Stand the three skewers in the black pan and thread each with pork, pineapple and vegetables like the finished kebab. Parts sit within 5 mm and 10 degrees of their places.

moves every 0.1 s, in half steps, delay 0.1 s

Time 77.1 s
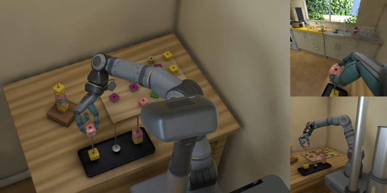C552 R460789442527577442409500458016t512520604i513559605m505538552e533739438

R501578502
R501596502
R501604502e482522526
R501604502
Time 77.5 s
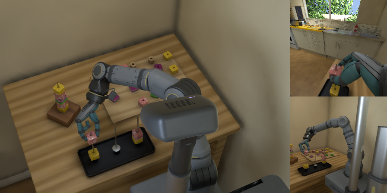C552 R460802442527577442409500458016t512520604i513559605m505538552e532741441

R501598502
R501580502
R500560500
R503536500
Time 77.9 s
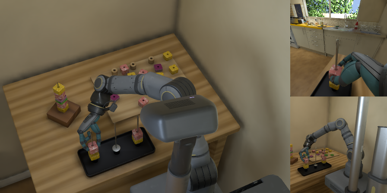C552 R460817442527577442409500458016t512520604i513559605m505538552e529746445

hold
R501504502t502508499
hold
hold
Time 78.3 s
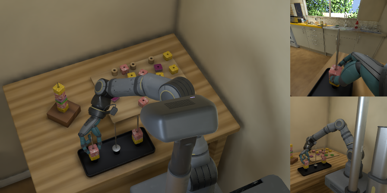C552 R460821442527577442409500458016t513520604i513559605m505538552e528747447

hold
R500500500t500504499i500496499
Rt499500500i500499500
R501500502t500499500i500501500
R500496506t500499500i500502500
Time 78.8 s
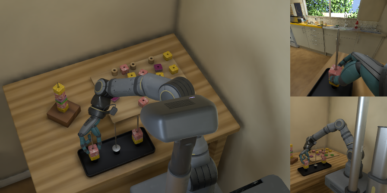C552 R460821442527577442409500458017t513519605i512559605m505538552e528747447

R492490528500504500500t500498500i500502500
R483480554501512502500t500497500i500503500
R483464594504530502500t500493500i500506500m500499504
R491450621505548503500m500498506
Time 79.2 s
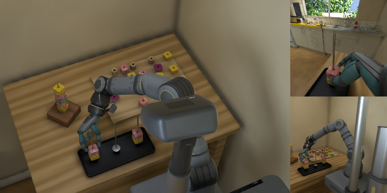C552 R459820446526577441408500460021t513516605i512562605m505538552e527748448

R506438642507564502500t500496500m500499507
R518434650508572501500m500500505
R526442657510576499500m500501504
R532456660510576499500
